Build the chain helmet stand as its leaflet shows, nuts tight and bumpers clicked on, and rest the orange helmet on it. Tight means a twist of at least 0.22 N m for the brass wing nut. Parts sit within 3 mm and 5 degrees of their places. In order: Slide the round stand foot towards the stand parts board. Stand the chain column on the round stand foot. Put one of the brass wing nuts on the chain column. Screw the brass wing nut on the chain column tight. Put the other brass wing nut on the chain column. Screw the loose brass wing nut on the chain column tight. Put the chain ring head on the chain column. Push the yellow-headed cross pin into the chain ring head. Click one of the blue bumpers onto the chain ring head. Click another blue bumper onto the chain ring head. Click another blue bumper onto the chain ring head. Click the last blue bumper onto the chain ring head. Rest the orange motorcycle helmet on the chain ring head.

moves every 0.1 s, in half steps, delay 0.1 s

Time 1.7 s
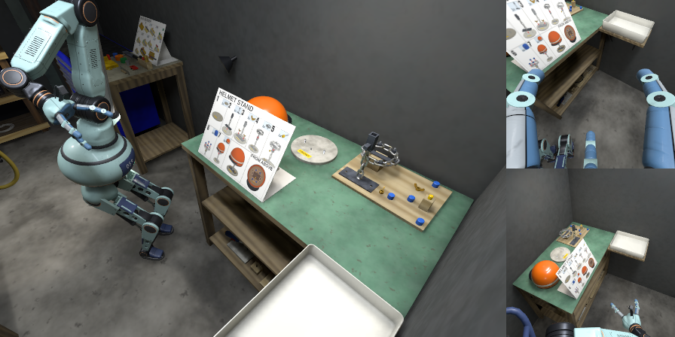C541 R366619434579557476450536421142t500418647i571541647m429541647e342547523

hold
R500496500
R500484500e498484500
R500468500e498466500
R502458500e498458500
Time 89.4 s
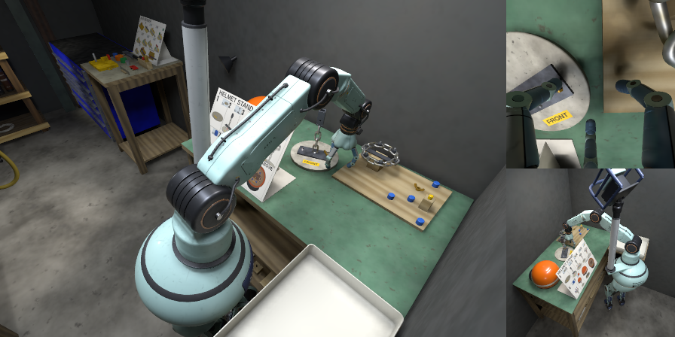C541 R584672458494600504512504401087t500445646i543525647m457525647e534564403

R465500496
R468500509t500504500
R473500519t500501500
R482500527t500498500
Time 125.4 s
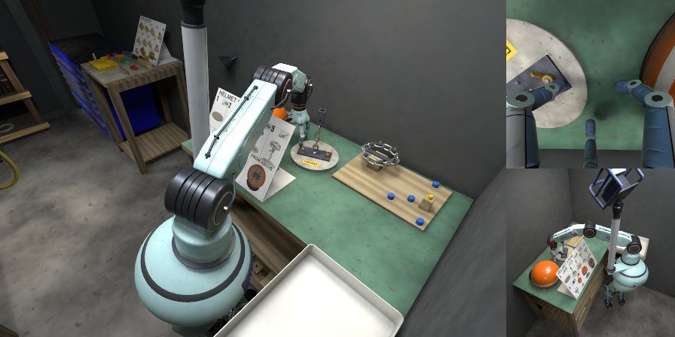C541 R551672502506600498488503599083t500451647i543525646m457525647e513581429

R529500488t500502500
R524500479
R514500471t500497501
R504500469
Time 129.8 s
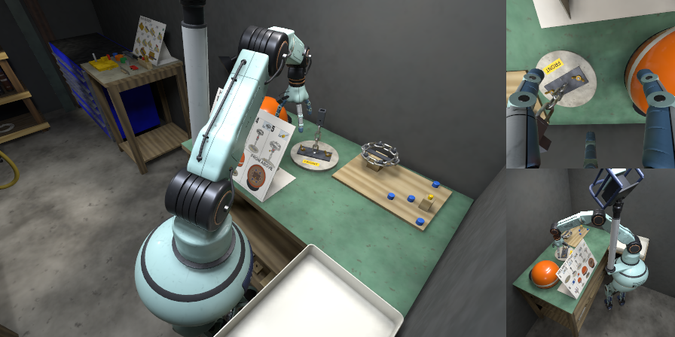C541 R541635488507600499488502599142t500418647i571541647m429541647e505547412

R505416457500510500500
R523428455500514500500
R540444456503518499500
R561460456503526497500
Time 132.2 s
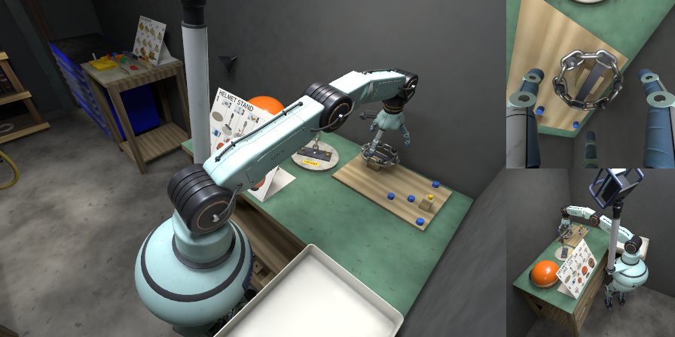C541 R624649458514598510574483565142t500418647i571541647m429541647e545583401

R507518505
R503508503
hold
hold
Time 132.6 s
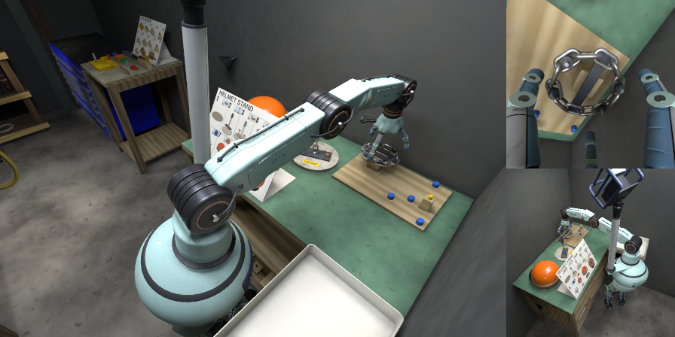C541 R625652459515598510574482565142t500418647i571541647m429541647e546586401

hold
R500514500t500503501i496498502m504498502
R502528501t500512503i484491505m516491505
R502532501t500504501i495497502m505497502
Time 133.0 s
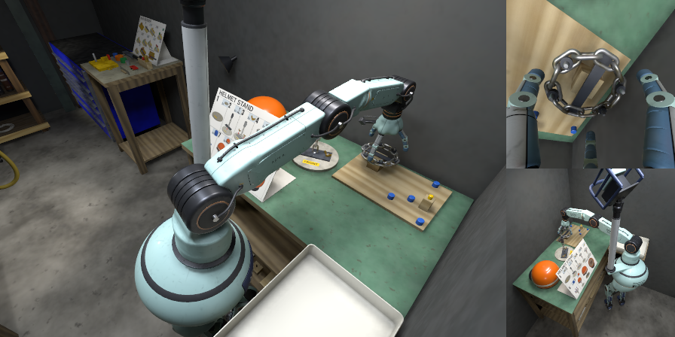C541 R625655459515598510574482565138t500422648i566538649m434538649e546587402

R502528501t500512503i484491504m516491504
R500526500t500521503i473484502m527484502
R500526500t500523502i471483501m529483501
R500530500t500513502i482489502m518489502
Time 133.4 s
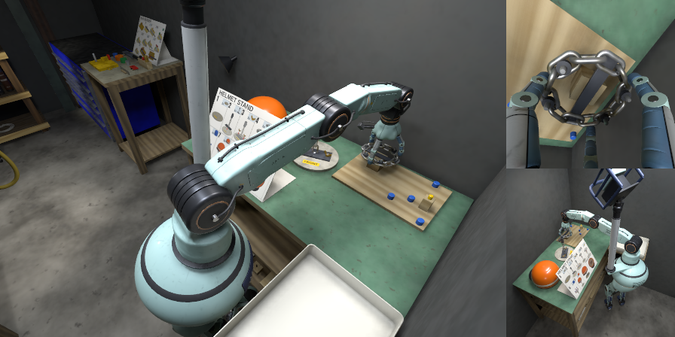C541 R625659459515598511574481565123t500429649i559535650m441535650e546589402

R500534500t500508502i487492502m513492502
Rt500504501i494495501m507495501
Rt500501500i498497501m503497501
R502516501t500499500i500499500m501498501
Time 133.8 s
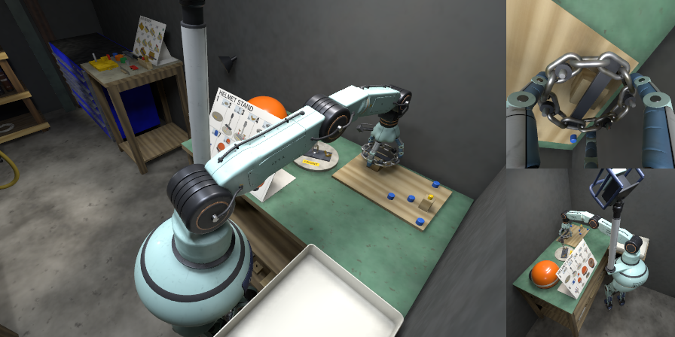C541 R625662459515598510574482565128t500426649i561536650m438537649e546590402

Rt500498500i502502500m499500500
Rt500501501i499500501m502498501
Rt500513502i483491503m518490503
Rt500526503i465480502m535480502
Rt500532502i458476499m543476499
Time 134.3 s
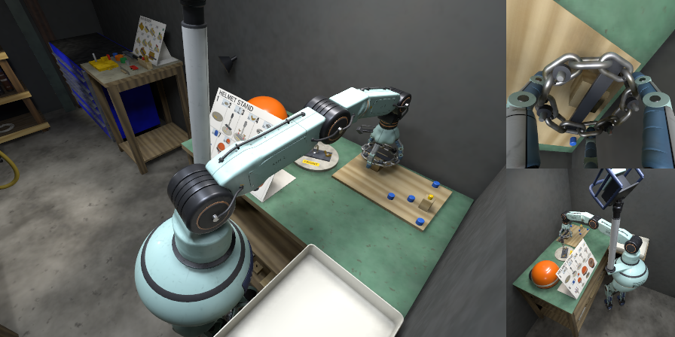C541 R625663459515598510574482565124t500429649i559535650m440535649e546590402

hold
hold
Ri460477499
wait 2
R499494502
R499490502
R500480500
R500468500
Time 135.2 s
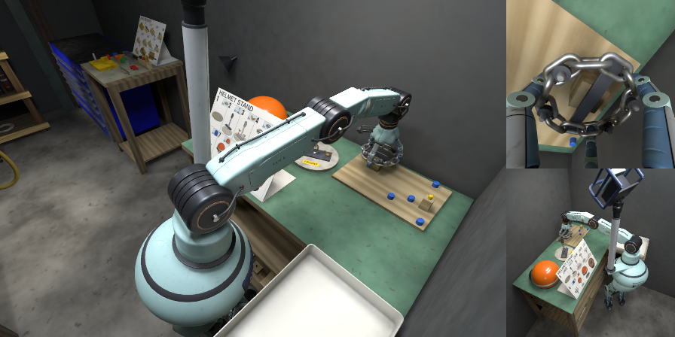C541 R625663459514598510574482565124t500429649i559535650m440535649e546590402

R500456500
R500452500
R498446499
R498440499
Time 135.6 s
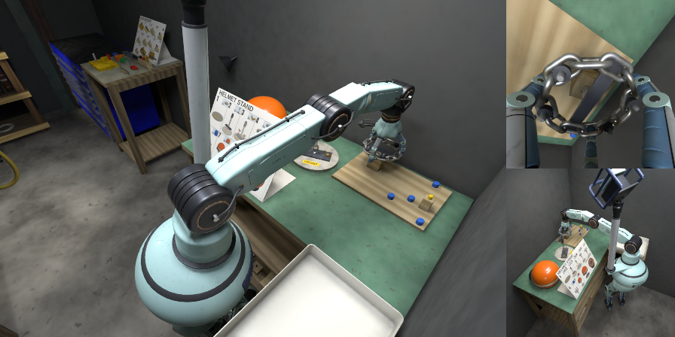C541 R625654459515598510574482565124t500429649i559535650m440535649e546587402

R493436501
R486438503
R476438505500498500500
R465436511500494500500
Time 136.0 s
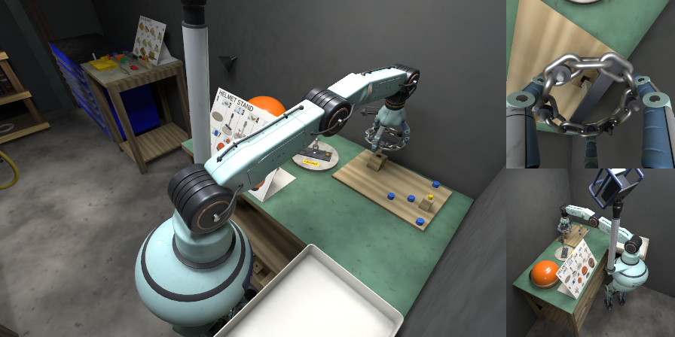C541 R624641460515598511574482565124t500429649i559535650m440535649e544580401

R449434518500488500500
R437434522499486502500
R428434522499482502500
R419432527500478500500
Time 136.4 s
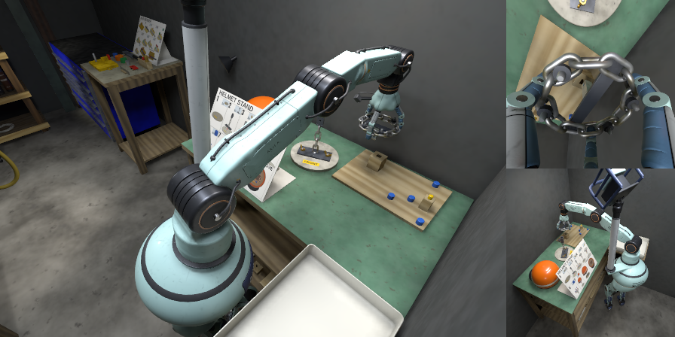C541 R612628464513598512568482572124t500429649i559535650m440535649e535563400

R414432529500478500500
R412432529499476502500
R414436529499476502500i459478499m541478499
R416440530499478502500
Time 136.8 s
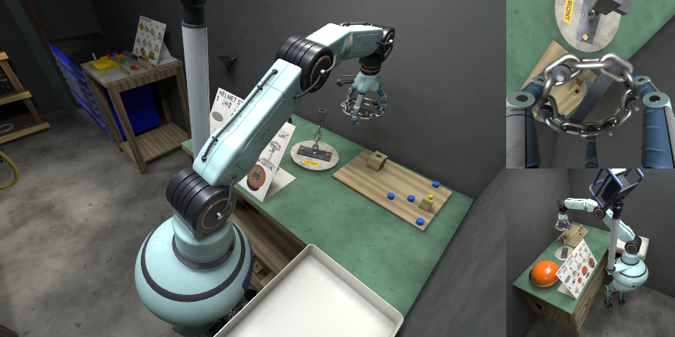C541 R593614470512598514554482582124t500429649i559535650m441535649e524549399

R419448529502482501500
R425458525502486501500
R434470523499488502500
R444482520499492502500
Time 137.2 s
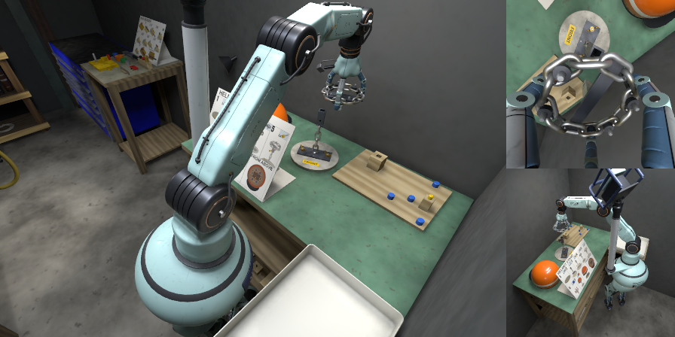C541 R576604476510598516542482589124t500429649i559535650m441536649e515542398

R456494517500496500500
R466502510
R478504506
R488504504
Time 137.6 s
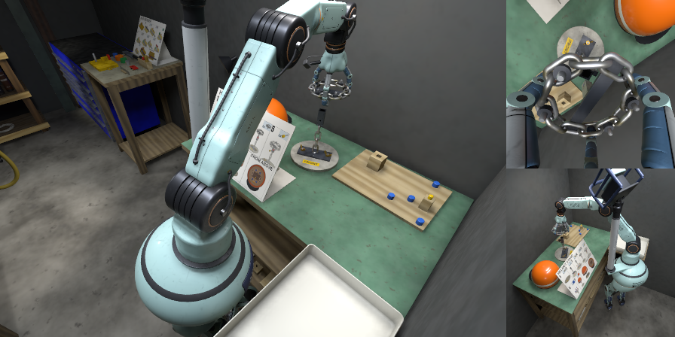C541 R567604479509598516540482590124t500429649i559535650m441536649e511539398

R496504500
R498502499
hold
hold
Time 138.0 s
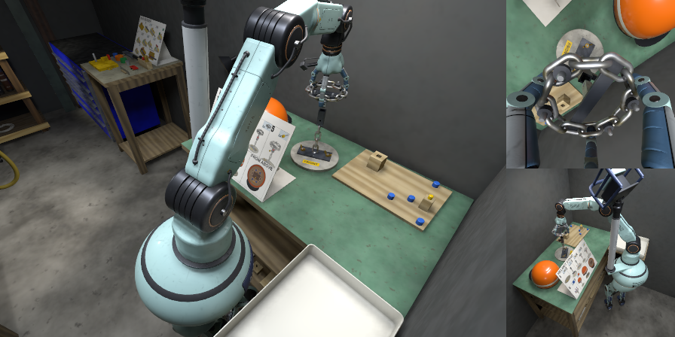C541 R566606479509598516540482590124t500429649i559535650m441536649e511539398

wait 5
R499496497
hold
hold
hold
R498498499500498500500i459479499m542477499
R496502498
R497508497499498502500
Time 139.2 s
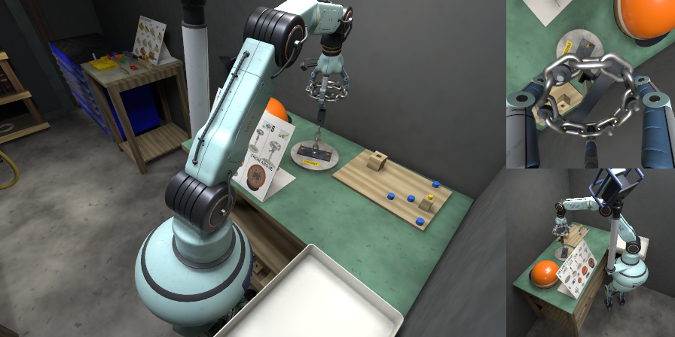C541 R565606479509598516539482590124t500429649i559535650m441536649e511539398

R497508497
R498512499
R498514499
R498518499
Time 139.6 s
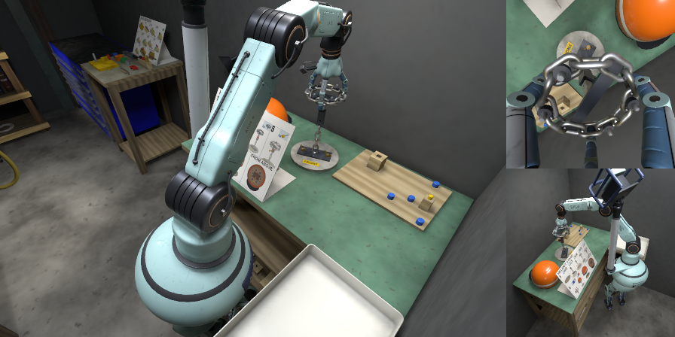C541 R565609479508598515539483591124t500429649i559535650m441536649e511539398

R499522497
R498528499
R498528499
R499528497
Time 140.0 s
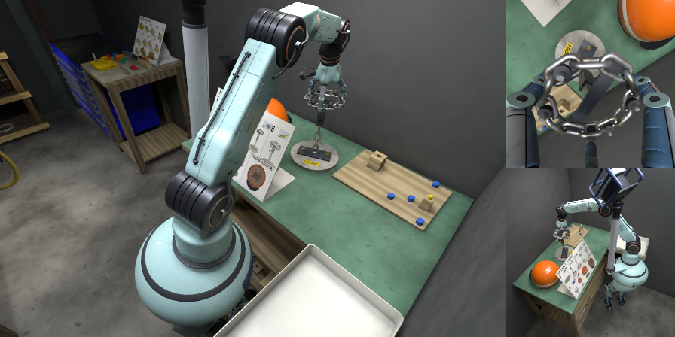C541 R565616479508598515539483591123t500429649i559535650m441536649e512540399

R499526497
R498520499
R498514499
hold
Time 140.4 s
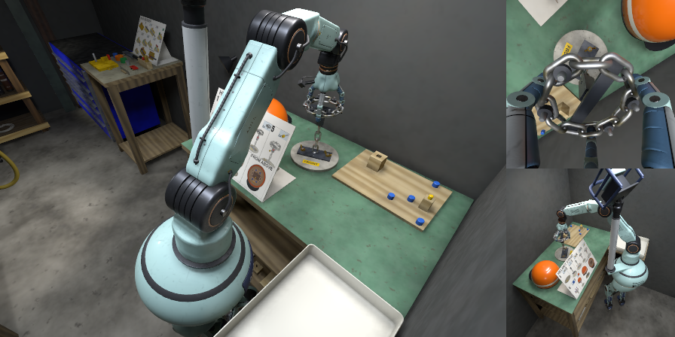C541 R565622479508598515539483591124t500429649i559535650m441536649e512541399

hold
R498496499
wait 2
R498500499t500514503i479489503m522489503
Rt500499500i500500501m500500501
Rt500498500i502501501m498501501
Rt500497500m498501501
Rt500493499i502501500m498501500
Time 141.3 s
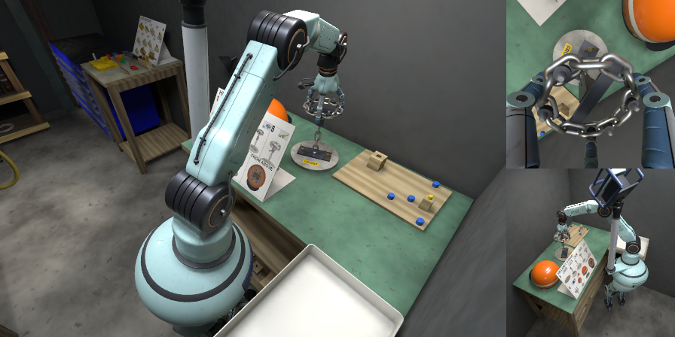C541 R565622479508598516539482591132t500426649i563538650m436538649e512541399

Rt500491498i505502498m496502499
Rt500494498i508503497m494502498
Rt500498499m494502498
Rm497501498
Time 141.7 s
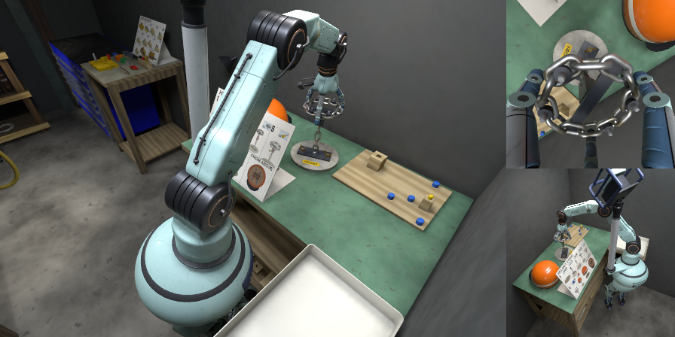C541 R565623479508598515539483591142t500418647i568540648m431540648e512541399

hold
hold
hold
R501486498
R499464497
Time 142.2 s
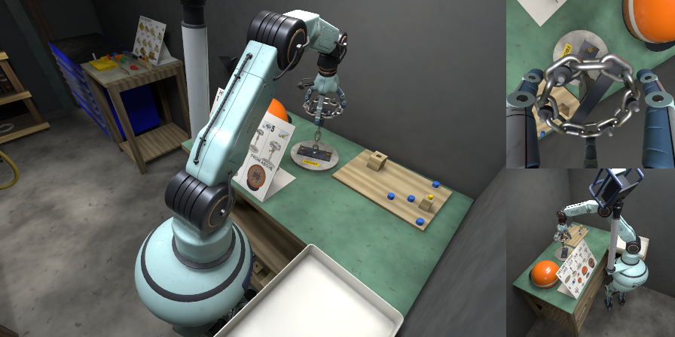C541 R565622479508598515539483591142t500418647i571541647m429541646e512541399

R499448497
R499442497
R499456497
R500482500
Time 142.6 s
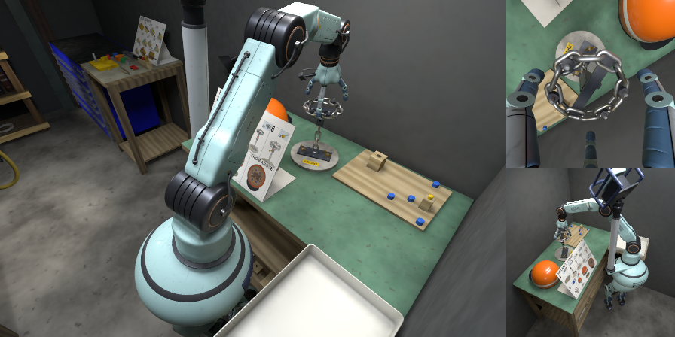C541 R565611478508598516539482590142t500418647i571541647m429541646e511539397

R500496500
hold
hold
R503496499t500512500i490494500m511494501
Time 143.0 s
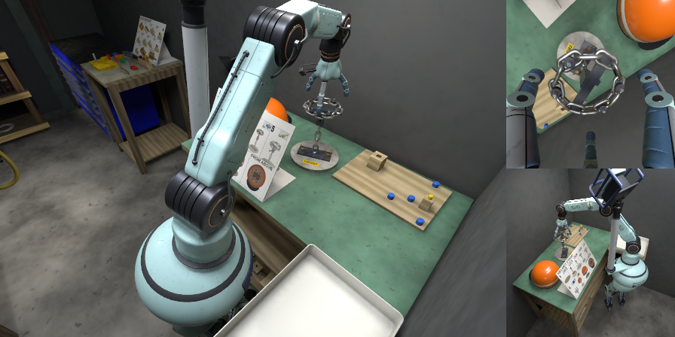C541 R565610478508598515539483591142t500418647i571541647m429541646e511539397

R505494498
R509492493t500511499i492495499m510494500
R514492486498498499500t500507499i492496499m508495499
R522492479499496497500t500506500i491495499m508495499
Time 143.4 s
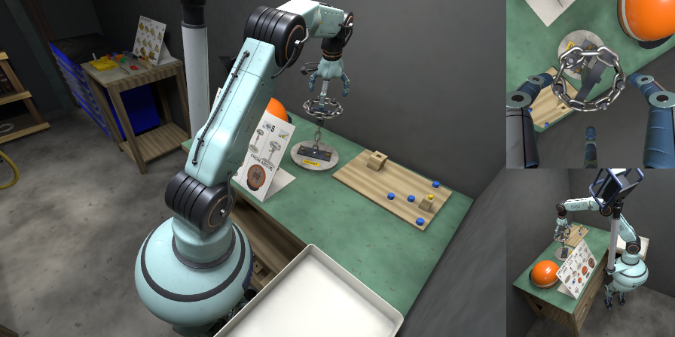C541 R567608476508599515538483591119t500432646i559534647m443533647e511539397

R530494475499496497500t500505500i491495499m509495499
R539496468497496497500t500506500i490494500m510494500
R545498464497494497500t500507500i489494500m511494500
R554504458497492497500t500508500i489493500m511494500
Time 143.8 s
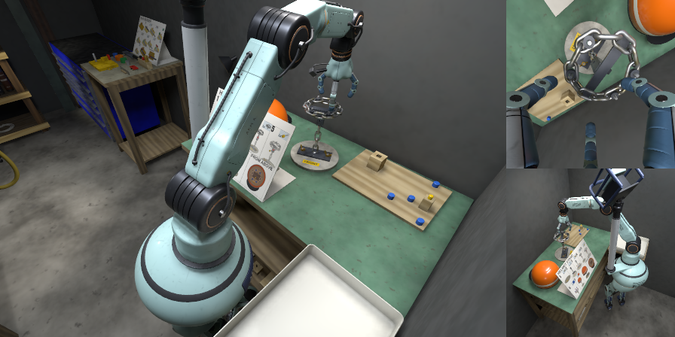C541 R575607470510598514534483592095t500440647i547527646m454527646e514539394

R562510454495492496500t500508500i490494498m511494496
R565516453495494496500t500508500i490494493m510494492
R567522454494494498500t500508500i489494489m512493487
R567528454494492498500t500509499i489494489m510494490
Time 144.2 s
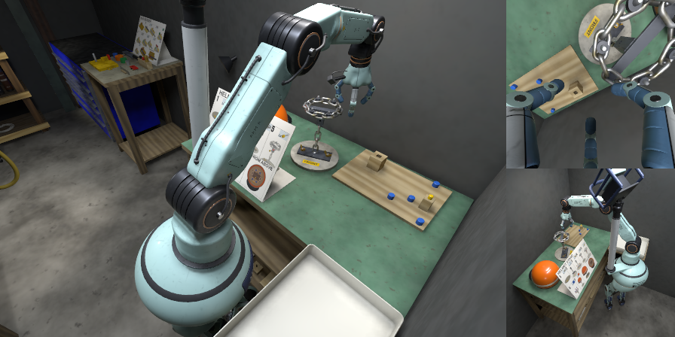C541 R590611460511599511529486595067t500450647i533519640m469518639e521542392

R564530455497492497500t500512493i490494493m510494494
R562532454497494497500t500512490i491494496m508495498
R563536452495494496500t500512488
R563538452495492496500t500511492
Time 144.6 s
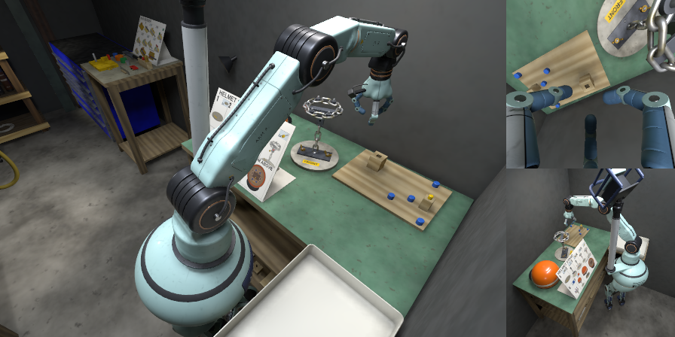C541 R604618450513599509523488597040t500466637i522512633m479512633e528547390

R560538454495492496500t500509496i498499500
R558538453495494496500t500507499
R556538449496494498500t500505499
R556540449496494498500t500497501i494497497m506497497
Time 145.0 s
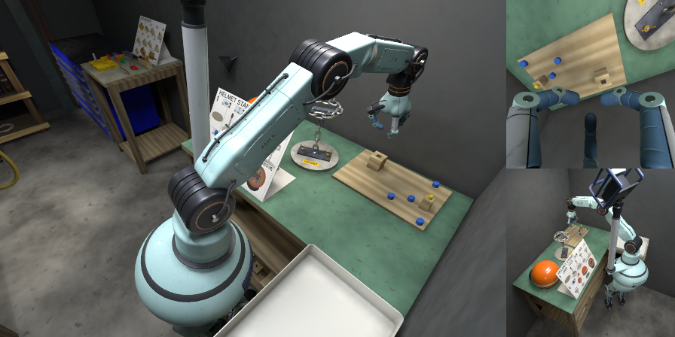C541 R617627439514599507517491598031t500476633i520511633m480511632e536554388

R554542447495494496500t500501500i500501500m500500501
R553544446495494496500i501501501m499501501
R553544446496494498500
R548544446496494498500
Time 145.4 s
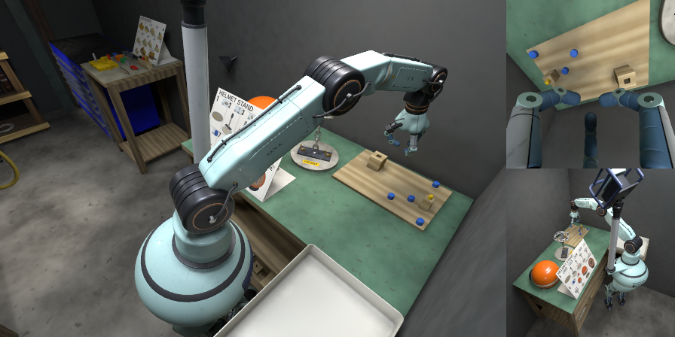C541 R629636428515599504512494599030t500476633i519511633m481511633e544562385

R547544444494494498500t500501500
R544544445494494498500
R542546446496494498500
R538544449496494498500
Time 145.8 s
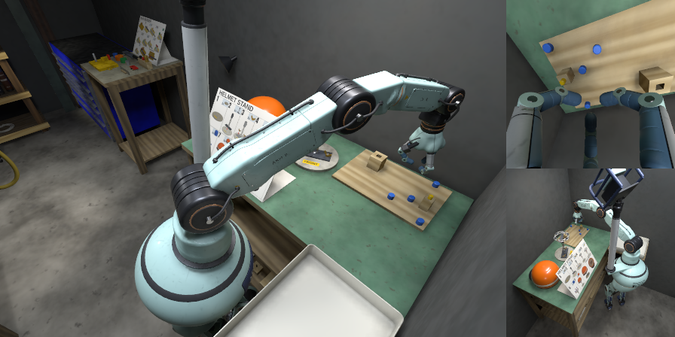C541 R640646416516599502507497600030t500477633i520512633m480512633e551572381

R535544452496494498500
R529542460496496498500
R524538469496496498500
R515530478
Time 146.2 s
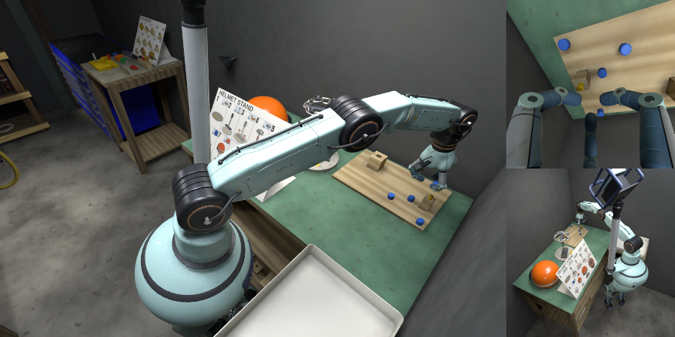C541 R647655407516599500503500600030t500477633i520512633m480512633e555581378

R511526483
R507522488
R506518492
R503512497498498499500
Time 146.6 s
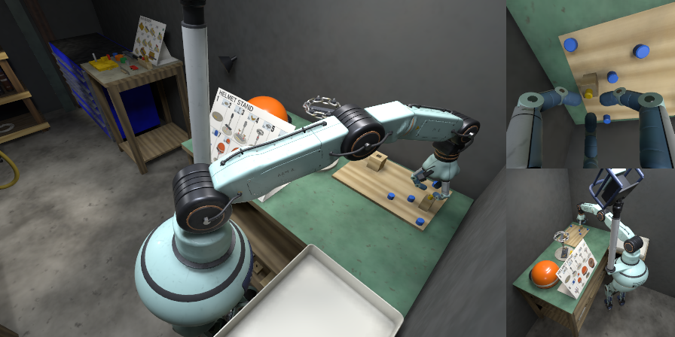C541 R649660404517599500503500600030t500477633i520512633m480512633e557584377

R500508500
R499504502500500500500
R500500500
hold
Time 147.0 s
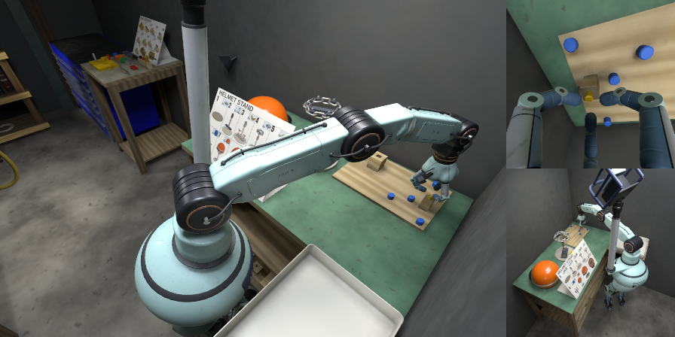C541 R649661404517599499503500600030t500477633i520512633m480512633e557585377

hold
hold
R503508499t500501500i498498499m502498499
R507516499t500504498i495497497m505497497
R507518499t500501499i498499499m502499499
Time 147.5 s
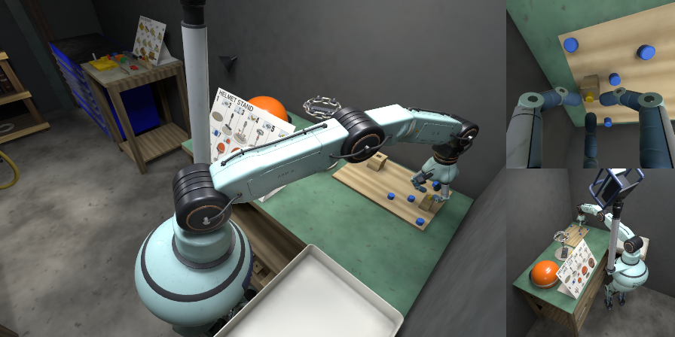C541 R649663404517599499503500600026t500478632i518510632m482510632e557587377

R504518500t500503499i496498498m504498498
R503518499t500499501i502501501m498501501
R503516499
R503510499t500499501i502501502m498501502
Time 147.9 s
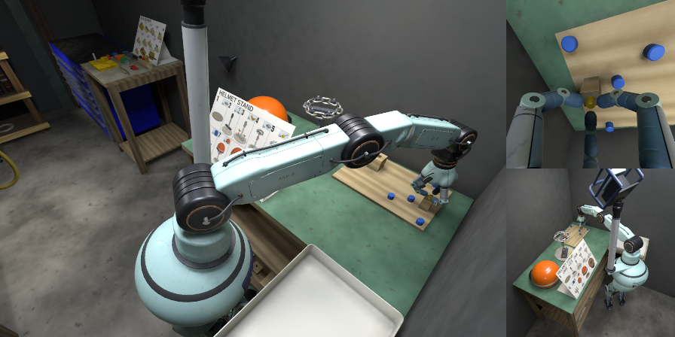C541 R650667403517599499503500600024t500479632i517510632m483510631e558590377

hold
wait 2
Rt500506500i495497500m504497500
hold
Rt500505500i495497500m505497500
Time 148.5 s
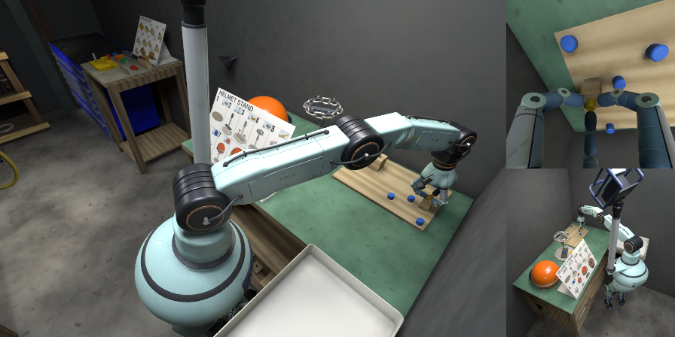C541 R650667403517599499503500600018t500483633i515509633m485509633e558591377

Rt500504500i495497500m505498500
Rt500504500i495497500m505498500
Rt500504500i495497500m505497500
Rt500500499i497498498m503498498
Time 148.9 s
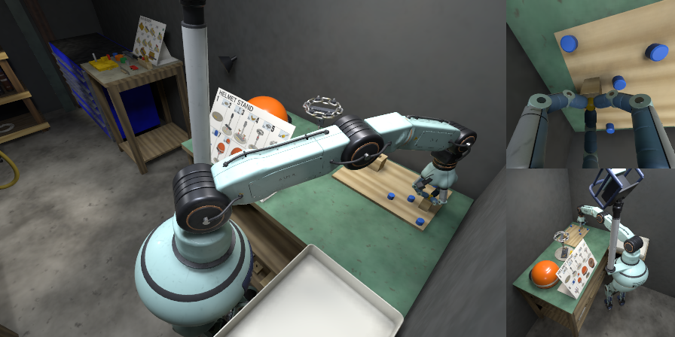C541 R650667403517599499503500600011t500487633i511506634m488507634e558591377

Rt500503496i493496494m507496494
Rt500507494i489494490m511494490
hold
Rm510495493
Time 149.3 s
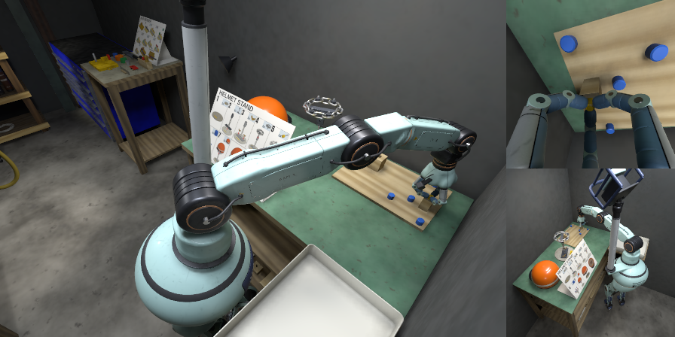C541 R650667403517599499503500600009t500487632i511506633m489506632e558591377

hold
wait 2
R500494500
R500490500
R500482500
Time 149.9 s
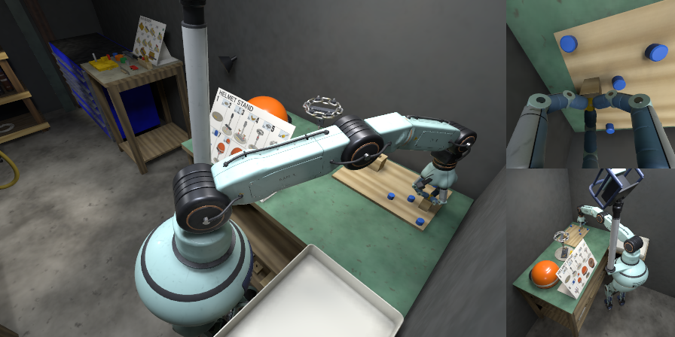C541 R650666403517599499503500600009t500487632i511506633m489506632e558590377

R500476500
R500466500
R500458500
R500452500500502500500
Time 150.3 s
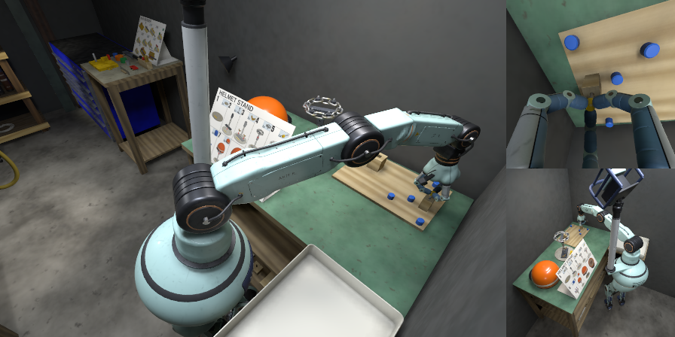C541 R650660403517599499503500600009t500487632i511506633m489506632e558587377

R495454502
R483466510504504506500
R468480519508510512500
R451498530511516520500
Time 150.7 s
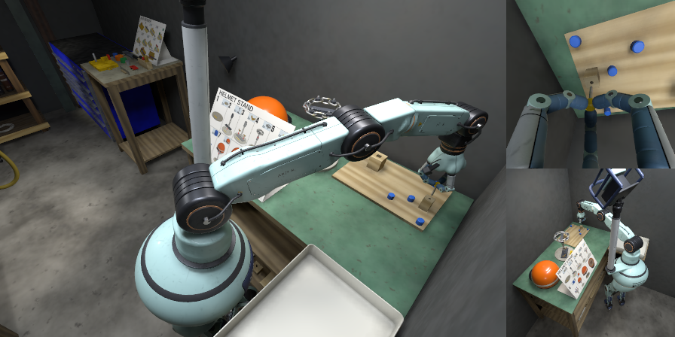C541 R647651405514599501506498600009t500487631i511506633m489506632e556583377

R435512538513518527500
R417528548517524533500
R404538555519528538500
R400536554517530542500
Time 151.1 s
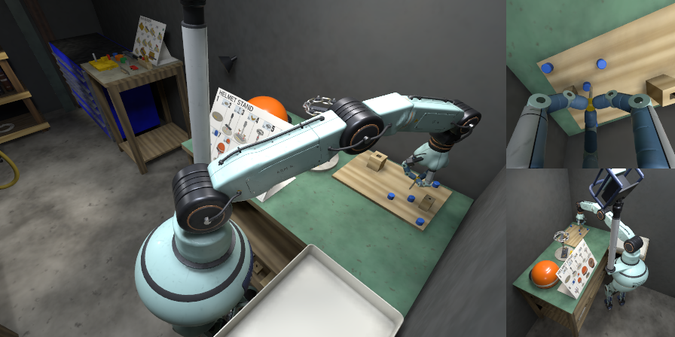C541 R631655414494599511523491597009t500487631i511506633m489506632e554578378

R400532554517532544500
R397526555513534547500
R398520553512534548500
R399514551511534548500
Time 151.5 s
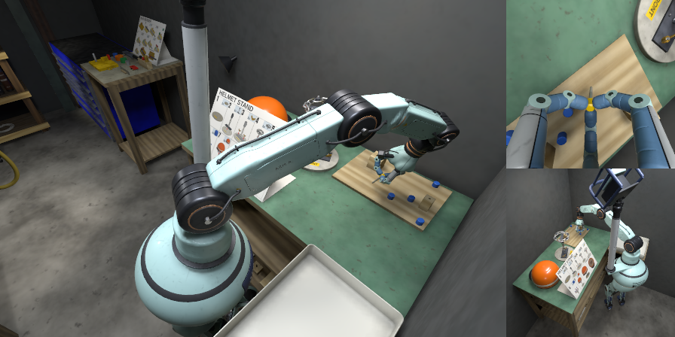C541 R608662426467591525548493587009t500487631i511506633m489506632e553575380

R397508550508534549500
R400500548505534550500
R403494546505534552500
R411488543503534551500
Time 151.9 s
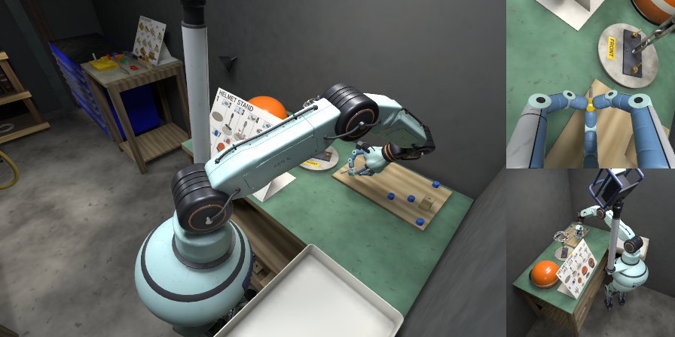C541 R585662437445573541569512572009t500487631i511505632m489506632e551572381

R413484542499534554500
R421480539498532553500
R426478539496532552500
R431474536496532552500t500506497i489495491m509494494
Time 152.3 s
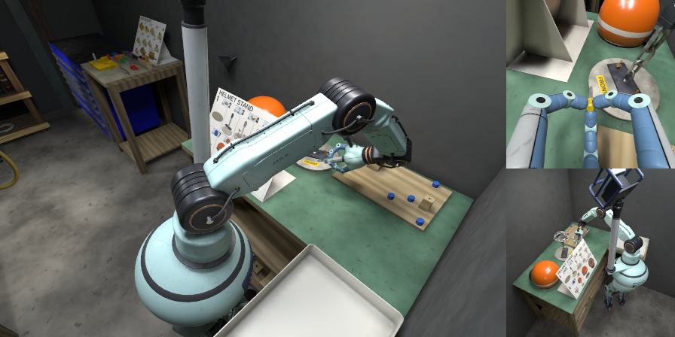C541 R566658446433550555574541553009t500487631i511505632m489506632e549569383

R434472533495532554500
R442470530493532553500
R449470529493530553500
R457470526493528553500
